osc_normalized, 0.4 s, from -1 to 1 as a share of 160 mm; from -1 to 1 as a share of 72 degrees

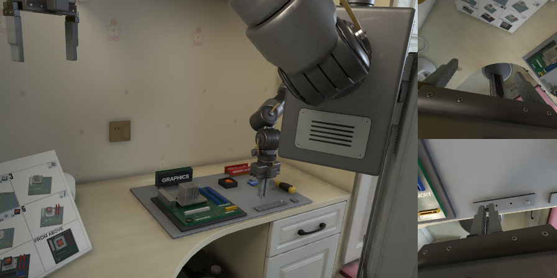R 280 -375 826, 0 0 -100, -50 -87 0, 8. L 555 309 1307, 0 0 -100, 0 -100 0, 110. Base. Camera 9 787 1351, 38 -88 -27, -91 -41 7

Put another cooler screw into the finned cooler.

[0.311, 0.264, 0.037, -0.004, 0.003, 0.530, 0.91, 0.000, 0.000, 0.000, 0.000, 0.000, 0.000, -1.00, 0.000, 0.000, 0.000]
